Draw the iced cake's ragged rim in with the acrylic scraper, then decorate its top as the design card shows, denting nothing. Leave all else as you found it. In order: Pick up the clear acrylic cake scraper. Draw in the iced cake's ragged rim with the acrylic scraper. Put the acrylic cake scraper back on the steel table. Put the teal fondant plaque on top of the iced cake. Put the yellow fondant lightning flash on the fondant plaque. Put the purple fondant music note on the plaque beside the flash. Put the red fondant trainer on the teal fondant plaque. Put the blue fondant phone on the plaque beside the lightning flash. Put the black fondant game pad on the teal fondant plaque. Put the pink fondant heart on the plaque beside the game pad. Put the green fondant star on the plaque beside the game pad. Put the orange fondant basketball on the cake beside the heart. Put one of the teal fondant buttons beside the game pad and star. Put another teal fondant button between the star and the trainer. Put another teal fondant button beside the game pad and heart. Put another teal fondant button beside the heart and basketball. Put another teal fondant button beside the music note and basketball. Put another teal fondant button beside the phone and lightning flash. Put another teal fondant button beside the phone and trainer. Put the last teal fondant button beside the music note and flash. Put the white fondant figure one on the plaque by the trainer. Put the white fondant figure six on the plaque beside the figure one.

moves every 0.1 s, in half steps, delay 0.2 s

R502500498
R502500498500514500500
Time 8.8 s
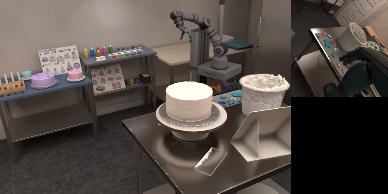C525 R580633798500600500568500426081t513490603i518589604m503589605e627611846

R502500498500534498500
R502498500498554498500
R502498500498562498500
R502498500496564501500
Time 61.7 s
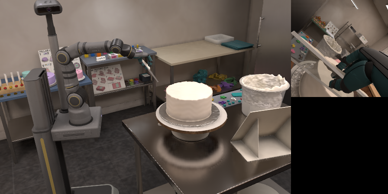C525 R501627626537593505592463510000t510526605i518538600m503540601e385608636

B506565410
B506566409
B506567408
B505567408
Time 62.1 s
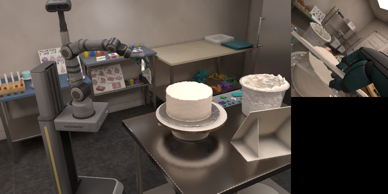C525 R497627622537593496592463487000t510526605i518538600m503540601e387608659

B505567408
B506566409
B506565410
B505563413
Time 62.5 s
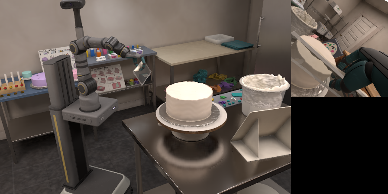C525 R492627619535593487586463465000t510526605i518538600m503540601e395608683

B504561416
B504559420
B504556423
B504552428
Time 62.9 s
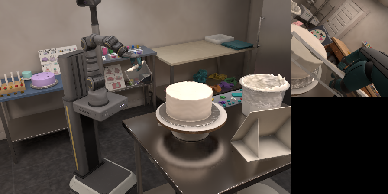C525 R487627617530593479575463445000t510526605i518538600m503540601e408608702

B503548433
B503544439
B502540445
B502536451
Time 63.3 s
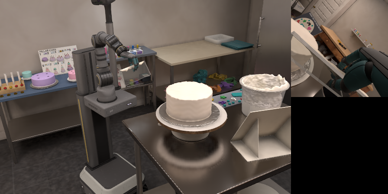C525 R483627617525593473562463431000t510526605i518538600m503540601e422608716

B501531458
B501526465
B500520473
B500515480
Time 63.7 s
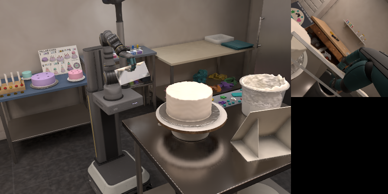C525 R480627617521593470552463423000t510526605i518538600m503540601e434608724

B500509487
hold
hold
hold
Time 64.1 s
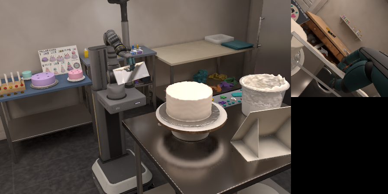C525 R478627617519593468547463420000t510526605i518538600m503540601e439608727

hold
hold
B500501500
B501506499
